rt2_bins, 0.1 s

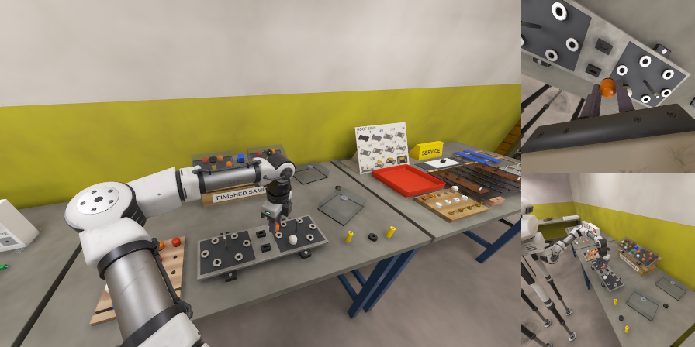R 624 -189 125, 0 1 -100, 64 -77 -1, 26. Base. Camera 256 -26 582, 81 -25 -53, -29 -96 0

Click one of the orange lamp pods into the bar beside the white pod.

0 124 109 124 128 127 128 217 128 128 128
